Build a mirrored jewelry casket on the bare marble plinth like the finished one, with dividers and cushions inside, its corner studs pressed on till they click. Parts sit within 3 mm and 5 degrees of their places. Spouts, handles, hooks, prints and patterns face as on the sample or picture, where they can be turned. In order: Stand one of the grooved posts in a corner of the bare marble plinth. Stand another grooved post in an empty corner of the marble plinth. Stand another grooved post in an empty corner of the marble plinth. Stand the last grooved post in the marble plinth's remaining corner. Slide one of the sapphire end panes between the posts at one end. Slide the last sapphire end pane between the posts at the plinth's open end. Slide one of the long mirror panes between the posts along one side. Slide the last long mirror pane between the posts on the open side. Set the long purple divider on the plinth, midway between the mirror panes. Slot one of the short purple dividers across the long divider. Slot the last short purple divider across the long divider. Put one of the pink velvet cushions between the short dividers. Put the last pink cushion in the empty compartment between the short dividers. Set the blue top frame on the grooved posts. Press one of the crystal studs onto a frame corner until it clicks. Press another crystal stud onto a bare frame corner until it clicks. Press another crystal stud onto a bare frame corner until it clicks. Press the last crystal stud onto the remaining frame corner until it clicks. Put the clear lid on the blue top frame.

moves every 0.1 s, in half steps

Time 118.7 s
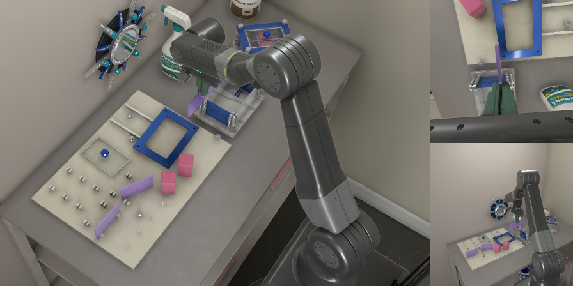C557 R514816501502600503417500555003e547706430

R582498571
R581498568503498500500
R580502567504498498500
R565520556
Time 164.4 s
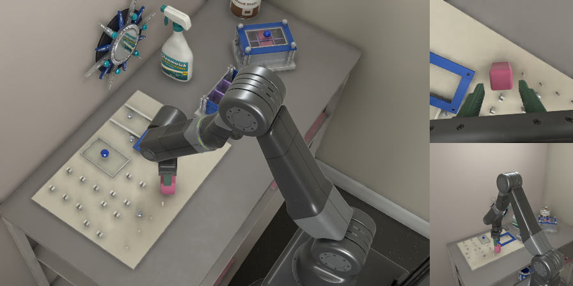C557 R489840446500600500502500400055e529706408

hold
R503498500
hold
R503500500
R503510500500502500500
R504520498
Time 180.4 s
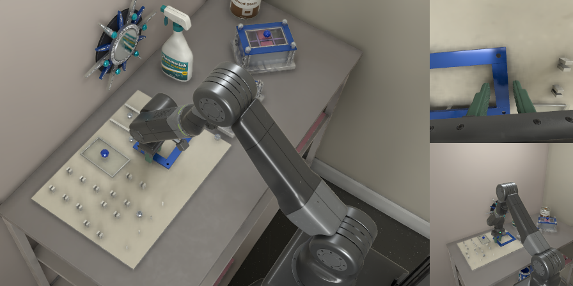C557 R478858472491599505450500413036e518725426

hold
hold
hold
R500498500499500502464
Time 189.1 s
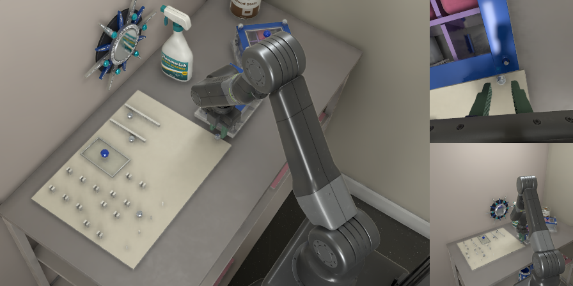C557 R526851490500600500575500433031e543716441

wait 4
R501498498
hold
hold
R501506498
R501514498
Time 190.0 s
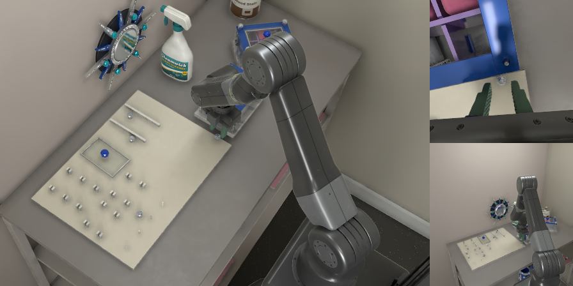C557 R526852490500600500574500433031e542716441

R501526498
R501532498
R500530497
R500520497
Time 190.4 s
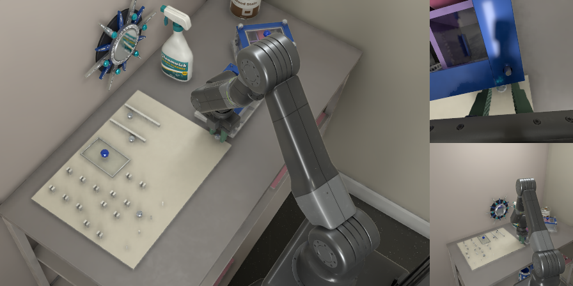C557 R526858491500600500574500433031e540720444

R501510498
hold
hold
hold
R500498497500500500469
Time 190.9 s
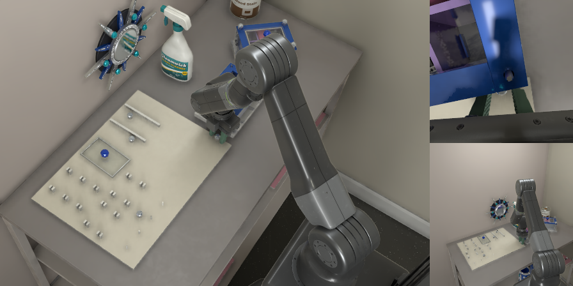C557 R526860491500600500574500433031e540721445

hold
hold
hold
hold
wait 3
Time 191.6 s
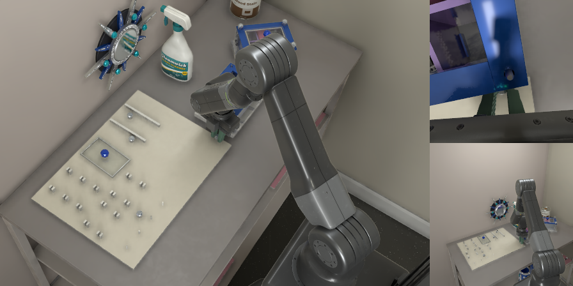C557 R526860491500600500574500433016e540721445

R501486498
R501470498
R501446498
R501424498
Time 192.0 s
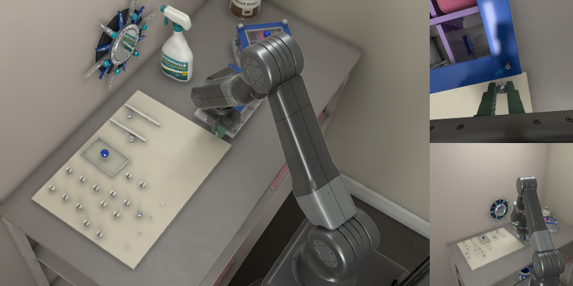C557 R526851491500600500574500433016e542717442

R503406500500502500500
R508402503500504500500
R525416516500516500500
R543440530500526500500
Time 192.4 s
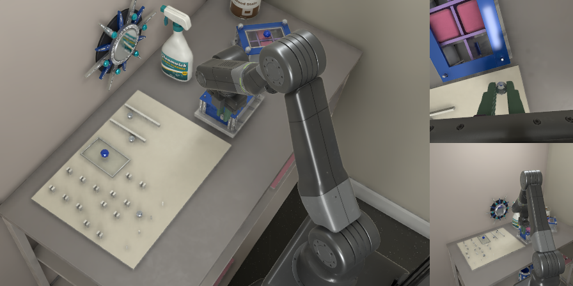C557 R529833493500600500569500427016e550707434

R549474534500530500500
R544500531500528500500
R527518518500518500500
R511522506
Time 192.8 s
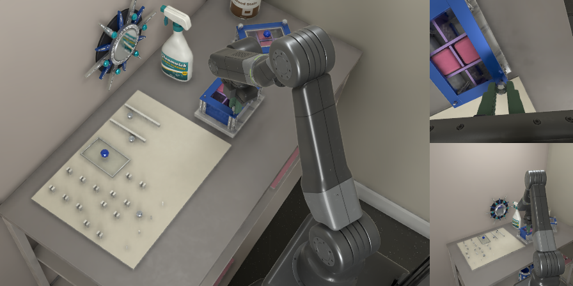C557 R537834499499600500556500417016e555707438

R501516498
hold
hold
hold
R501500498
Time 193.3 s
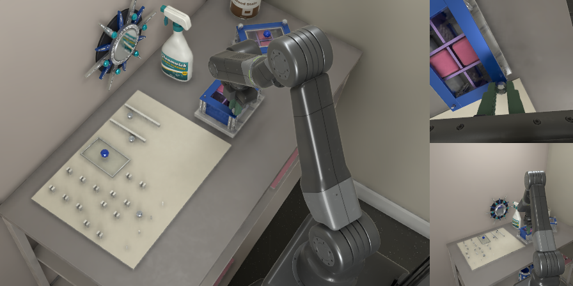C557 R537835499500600500556500417016e554708439

R501504498
R501508498
R501510498
R501510498
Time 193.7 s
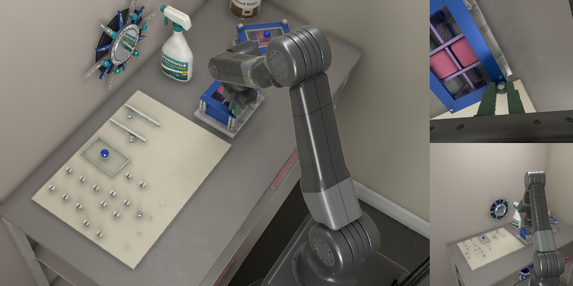C557 R537837499499600500556500417016e554709440

R501510498
R502510497
hold
hold
R502510497
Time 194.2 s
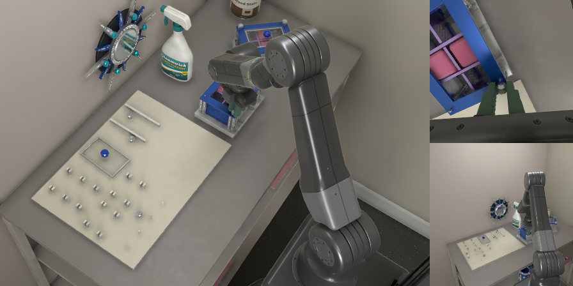C557 R537838499499600500556500417016e553709440

R502520497
R502528497
R504534498
R504536498
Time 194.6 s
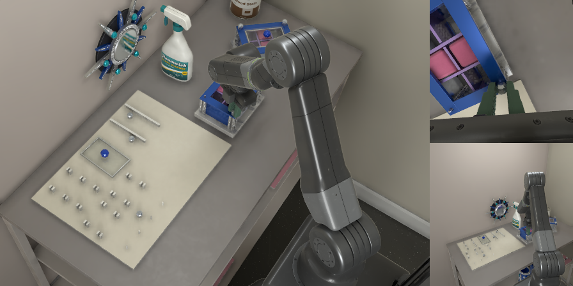C557 R537838499499600501556501417016e553710441

R504534498
R504522498
R504512498
R504502498
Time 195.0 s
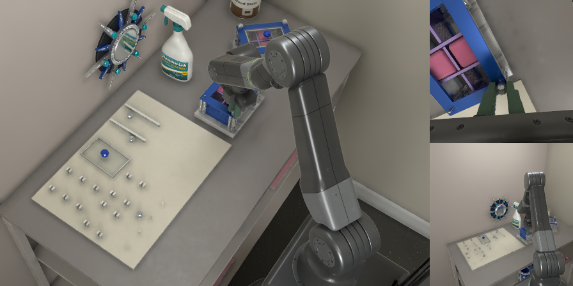C557 R537838499499600500556501417016e553710440

R504494498
hold
hold
R504492498500500497514
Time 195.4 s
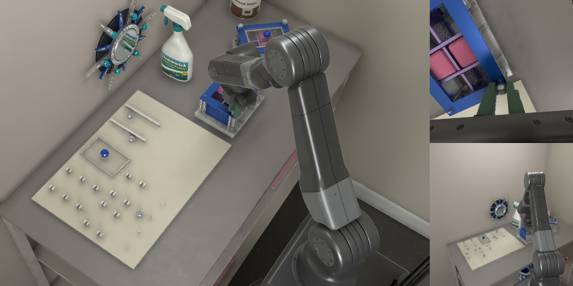C557 R537838499499600500556501417016e553710440

hold
hold
R501492498500500500500
hold
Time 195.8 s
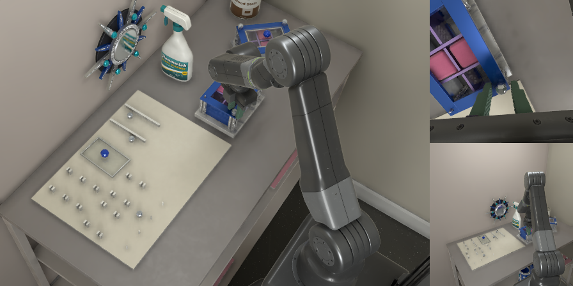C557 R537837499500600500556500417030e553709440

hold
hold
hold
R500486497
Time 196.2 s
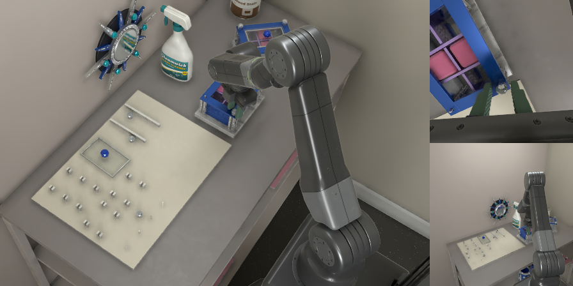C557 R537838499500600500556500417030e553709440

R499470494
R488450483500504500500
R472442464500510500500
R450458440500518500500
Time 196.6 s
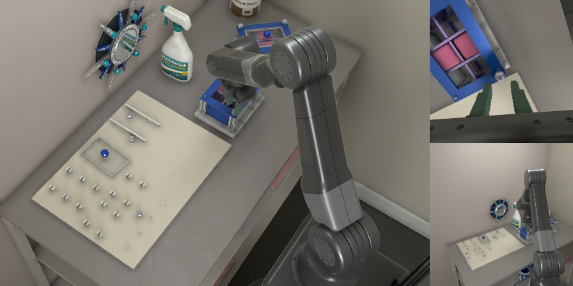C557 R534829496500600500553500415030e555704434

R433484422500524500500
R425498414500526500500
R423498412500526500500
R425498414500526500500
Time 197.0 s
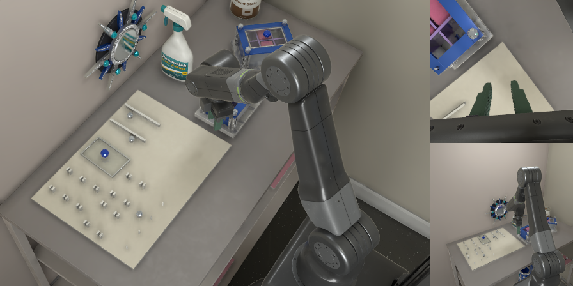C557 R519827479500600500537500407030e549700422

R426498412499526502500
R426500412499526502500
R426500412499526502500
R425498414500526500500
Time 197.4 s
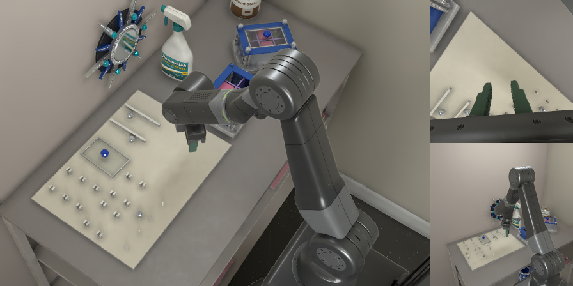C557 R503827460500600500518500402030e542699412

R425498414500526500500
R425498414499526502500
R425500416499526502500
R427506418499526502500
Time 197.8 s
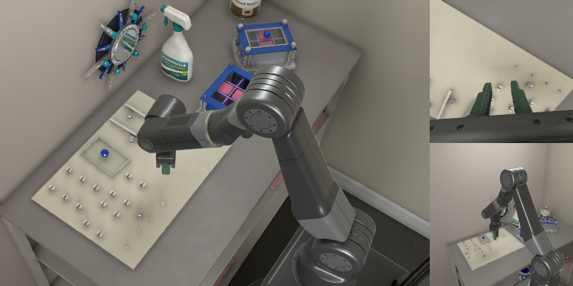C557 R486827442500600500499500400030e535700402

R430520417499524502500
R440546427499522502500
R452570441500518500500
R469586464500512500500
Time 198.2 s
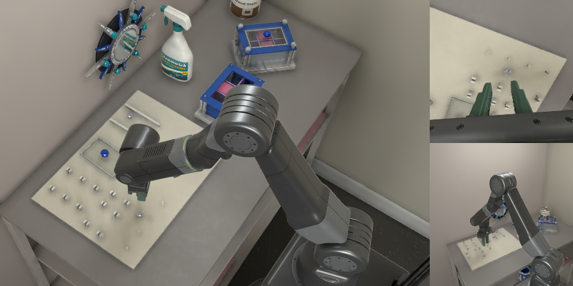C557 R473836426501600500483500401030e524706396

R484586481
R498566493499502502500
R501540498
R504518501
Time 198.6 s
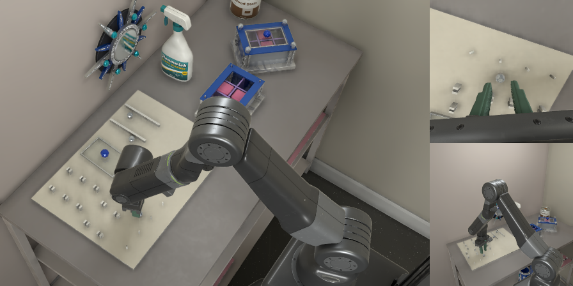C557 R471850424500600500480500402030e514715396

hold
hold
hold
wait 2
R503500502
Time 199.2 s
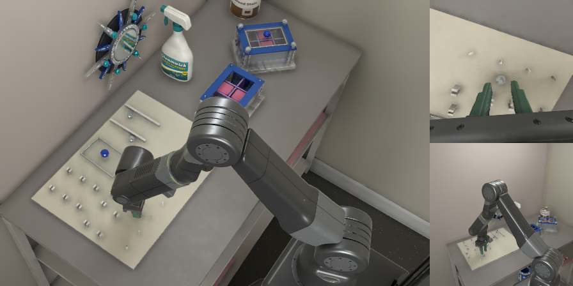C557 R471851424500600500480500402030e514715396

hold
hold
hold
R503504500500502500500
R503514500500504500500
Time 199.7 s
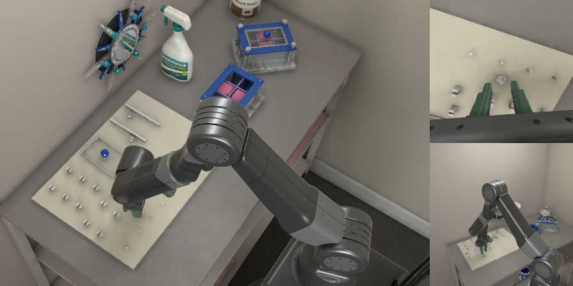C557 R471852424500600500480500402030e514716397

R503526500500504500500
R502534501500504500500
R502530501
R503520500
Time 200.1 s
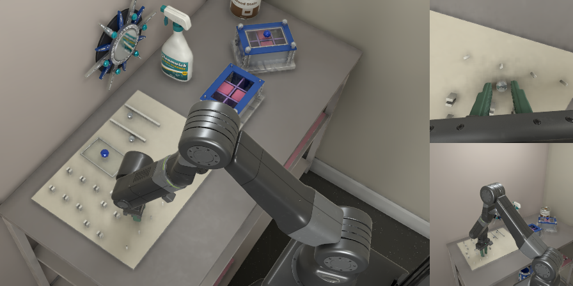C557 R471858424500600500477500403030e510720398

R503508500
hold
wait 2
R501498498500500500470
hold
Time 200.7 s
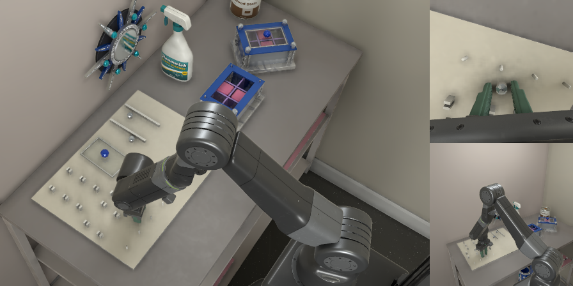C557 R471859424500600500477500403030e509721398

hold
hold
hold
hold
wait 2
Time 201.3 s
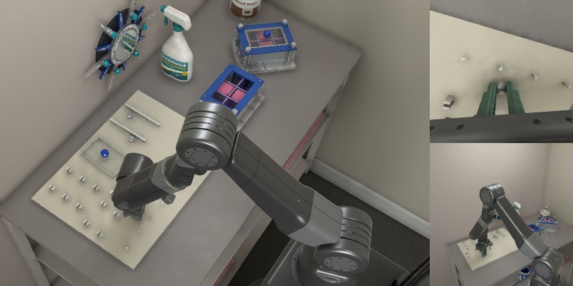C557 R471859424500600500477500403016e509721398

R502486501
R502470501
R504444501
R506422505
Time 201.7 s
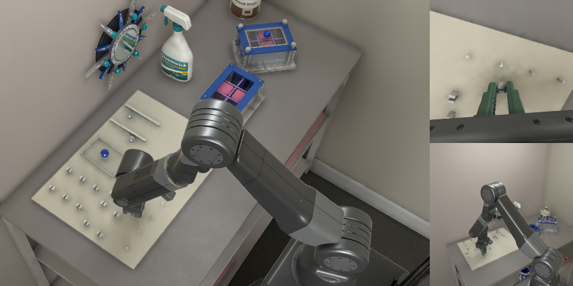C557 R471853424500600500477500403016e513716397

R509406514500504500500
R515402526500506500500
R525408546500510500500
R534424565500516500500
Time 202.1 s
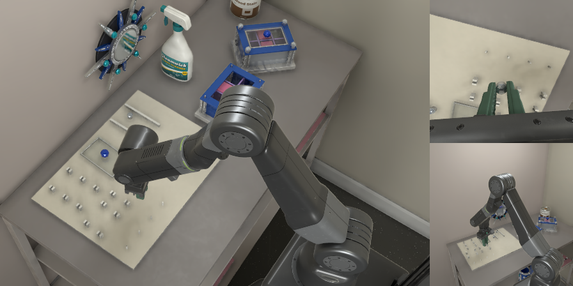C557 R474834430500600500473500404016e526705397

R542448581500520500500
R547470590500522500500
R549486594500522500500
R551494596501522498500
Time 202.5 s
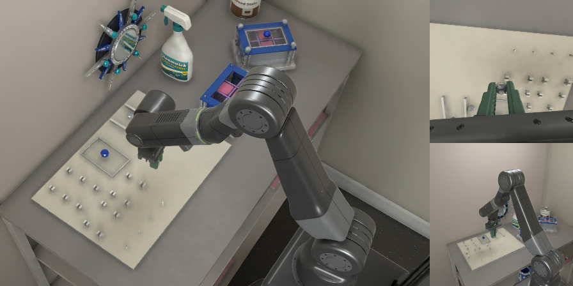C557 R483826449500600499458499409016e533702406

R552498597501522498500
R551500596501524498500
R551500596500524500500
R549500594502522501500
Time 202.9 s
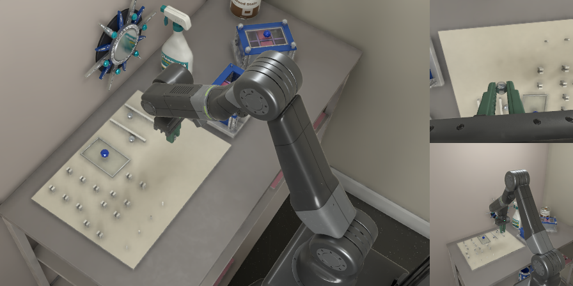C557 R494826469500600499443499418016e537704417

R551498596503522500500
R551498596501524498500
R549498594500524500500
R549498594500522500500
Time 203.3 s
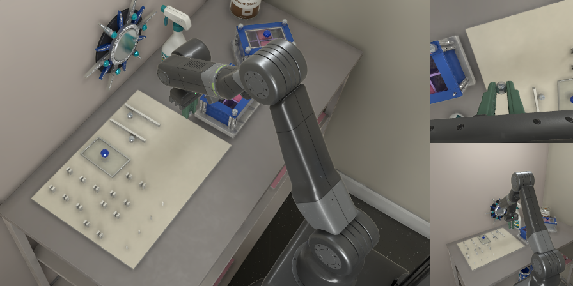C557 R504826490500600499430500429016e541708429

R549498594501522498500
R549504592501522498500
R541522576502518501500
R529540554502514501500
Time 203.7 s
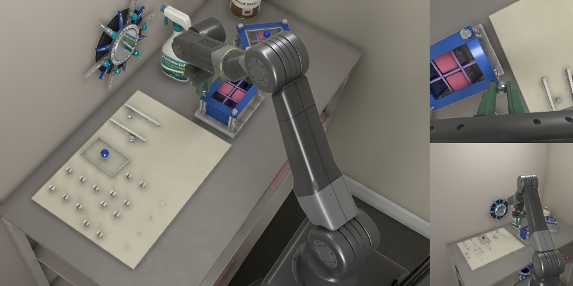C557 R514828510500600499420500440016e544715441

R515540526
R505530506
R500516497
hold
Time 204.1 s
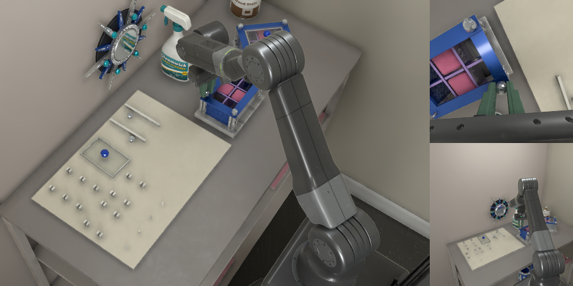C557 R516835514500600499418500443016e543720446

R500498497
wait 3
R500498497
R499498494
hold
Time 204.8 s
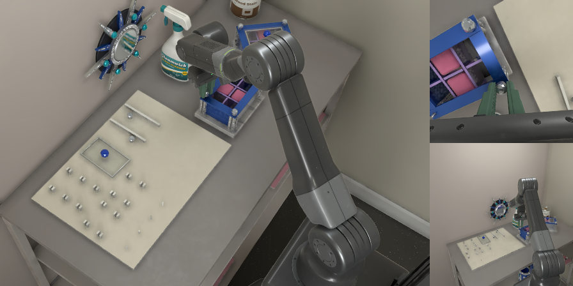C557 R515835513500600499418500443016e543720445

hold
hold
R500500497
R498504499
R498508499
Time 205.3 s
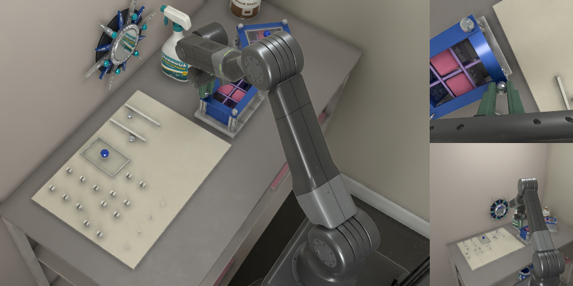C557 R515836513500600499418500443016e543720445

R500510497
R501510496
R502508497
R501504498
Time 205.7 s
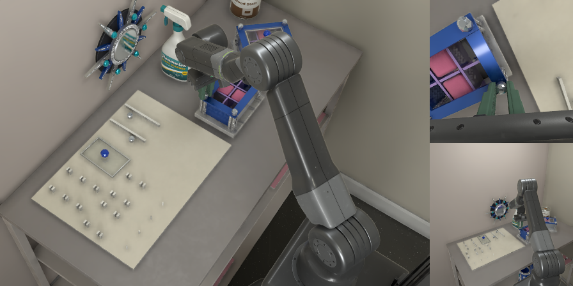C557 R515838513500600499418500443016e542721446

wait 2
R500508497
R500514497
R501522498
R501528498
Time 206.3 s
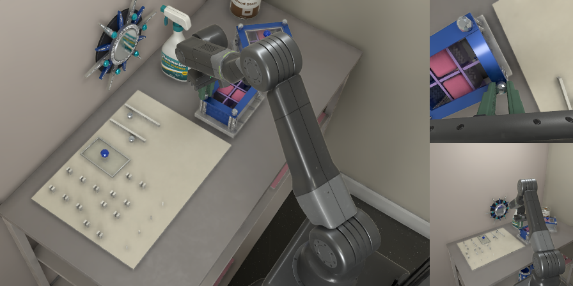C557 R515838513500600500418500443016e542721447

R501534498
R501540496
R501540496498502499500
hold
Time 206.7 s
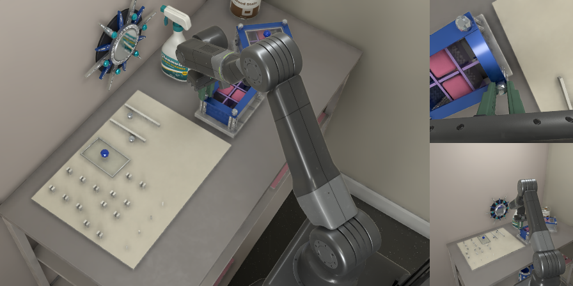C557 R515838513500600501418500443016e542722447

R501526496
R501512496
R501502496
R502494497
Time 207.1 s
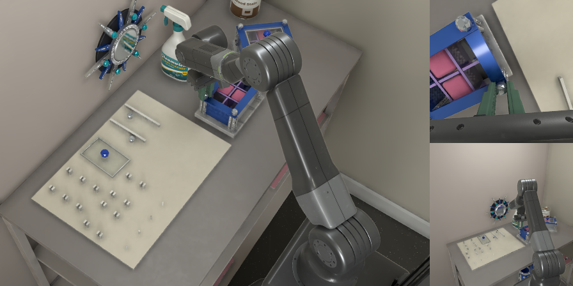C557 R515838513500600500418500443016e542722446

R502492497
hold
hold
R501492496500500500514
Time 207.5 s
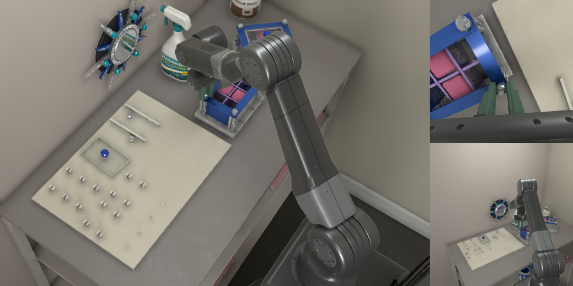C557 R515838513500600500418500443016e542721446

hold
hold
hold
hold
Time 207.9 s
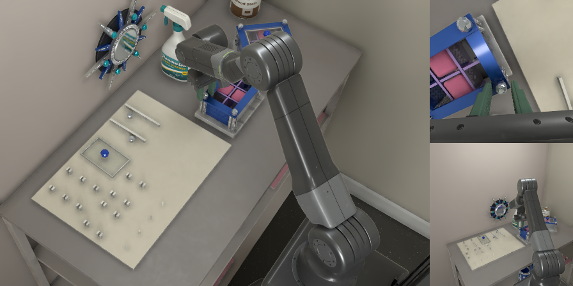C557 R515837513500600500418500443030e542721446

hold
hold
hold
hold
